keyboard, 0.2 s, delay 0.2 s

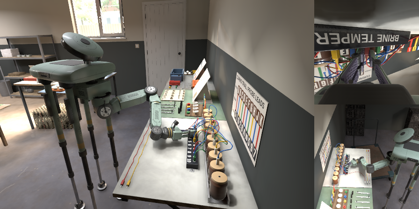R 208 622 1030, 96 16 25, -26 1 97, 11. Base. Camera 1501, -1 38 93, 100 3 0

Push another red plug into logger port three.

> z15
